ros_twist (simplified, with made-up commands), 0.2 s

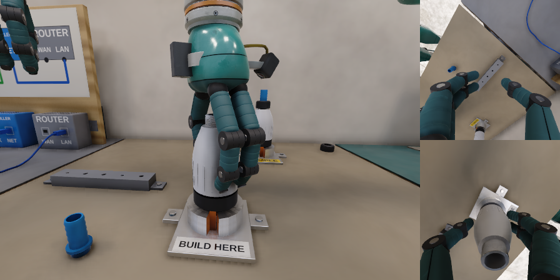R 409 23 929, 0 -2 -100, -86 -52 1, 58, tips 0 -38 145, 12 37 146, -12 37 147. L 450 299 1059, -1 -1 -100, 81 59 -1, 39, tips 0 29 145, 12 -27 147, -12 -27 147. Base. Head 6 14. Camera 196 9 1014, 96 9 -25, 10 -100 0

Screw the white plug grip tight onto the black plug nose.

right_twist: {linear: {x: 0.000, y: 0.004, z: 0.001}, angular: {x: -0.01, y: 0.05, z: 2.07}}
right_gripper: {position: 0.057}
right_thumb: {thumb_x: 0.000, thumb_y: 0.000, thumb_z: 0.000}
right_index: {index_x: 0.000, index_y: 0.000, index_z: 0.000}
right_middle: {middle_x: 0.000, middle_y: 0.000, middle_z: 0.000}
left_twist: {linear: {x: 0.000, y: 0.000, z: 0.000}, angular: {x: 0.00, y: 0.00, z: 0.00}}
left_gripper: {position: 0.038}
left_thumb: {thumb_x: 0.000, thumb_y: 0.000, thumb_z: 0.000}
left_index: {index_x: 0.000, index_y: 0.000, index_z: 0.000}
left_middle: {middle_x: 0.000, middle_y: 0.000, middle_z: 0.000}
cmd_vel: {linear: {x: 0.000, y: 0.000}, angular: {z: 0.00}}
head: {pan: 0.00, tilt: 0.00}
